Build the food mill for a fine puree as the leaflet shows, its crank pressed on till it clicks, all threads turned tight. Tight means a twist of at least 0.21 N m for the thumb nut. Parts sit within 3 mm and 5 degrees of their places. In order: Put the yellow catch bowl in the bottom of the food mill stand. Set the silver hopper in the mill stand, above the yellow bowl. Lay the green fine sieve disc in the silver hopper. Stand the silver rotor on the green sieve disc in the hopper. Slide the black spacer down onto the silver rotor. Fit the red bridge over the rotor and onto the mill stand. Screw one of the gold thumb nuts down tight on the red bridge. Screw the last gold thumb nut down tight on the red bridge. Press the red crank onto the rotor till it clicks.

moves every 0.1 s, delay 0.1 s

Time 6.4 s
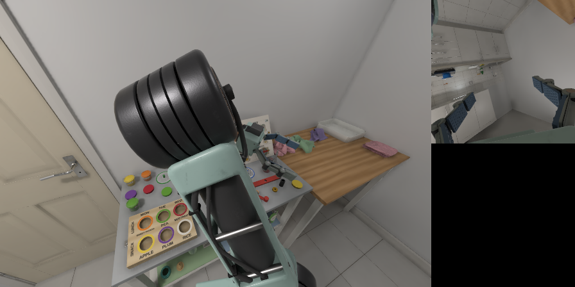C536 R561578327586522454547499588138e491520283

hold
R501500501
R503499503500498500500
R506498507500496501500
R511496511500494501500e502498496
R515495517500491502500e502498495
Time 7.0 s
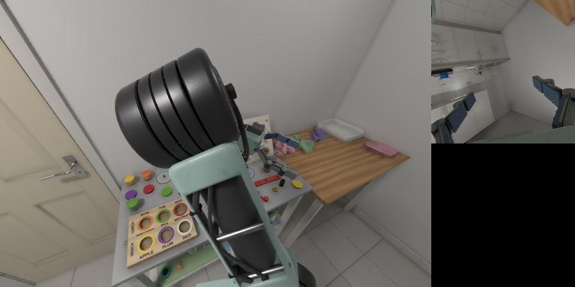C536 R562577329587522457544500590138e492519283

R518493522499488502500e504496493
R522490526499486502500e506495492
R524488531498483502500e508494491
R525485537496480501500e509493490
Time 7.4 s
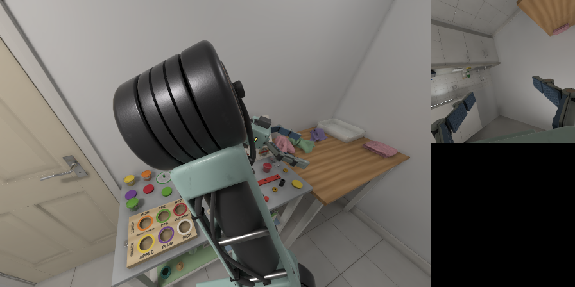C536 R570574338593525471529502596138e493518280

R525483540495478500500e510493489
R525481544494476499500e512493488
R523479547492473498500e514492487
R521478548489471497500e515492486
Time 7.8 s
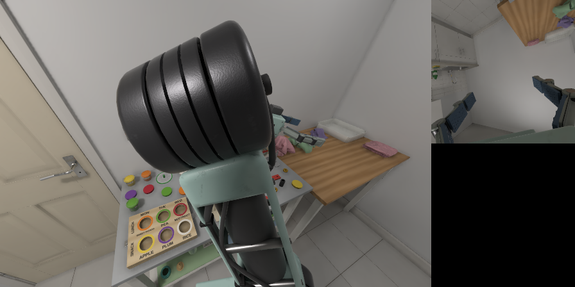C536 R581567355597525499499510600138e497515276

R517479549487470496500e517492486
R512483547486469494500e518493487
R508487546484468492500e519493488
R502493544482467491500e520493489
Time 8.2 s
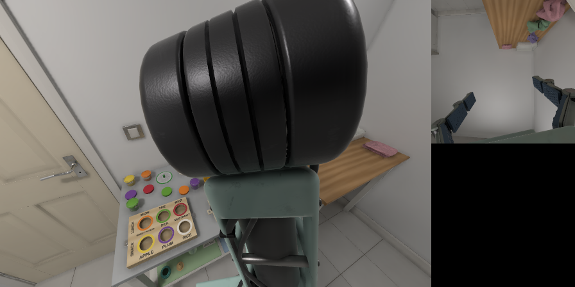C536 R589558375591523535459529586138e504512271

R495499540482466490500e519494490
R486506535482465490500e518495491
R478515529481465491500e518496492
R471522523481465492500
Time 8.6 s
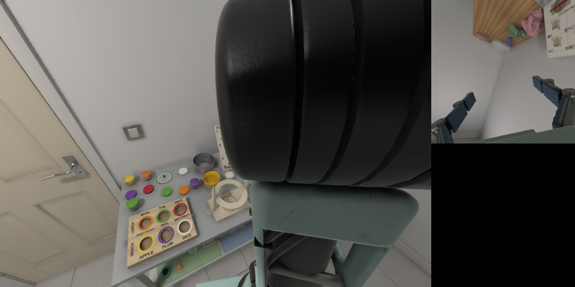C536 R588558393568527568431556546138e513509267

R468526514481465492500
R471527506479463487500
R482522500479464481500
R496515499481466476500
